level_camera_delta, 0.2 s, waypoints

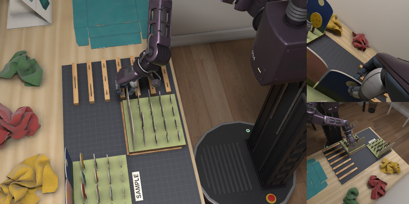R -93 1062 750, -6 100 -3, -100 -7 -6, 7, tips 13 26 104, 13 53 105, 5 37 62, -9 35 54, -18 33 49. Base. Camera 1206, 0 83 56, 100 0 0

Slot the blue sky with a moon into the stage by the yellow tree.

R500498500500499500501t500500500i500500500m500500501r500499501l500500500 B500500500
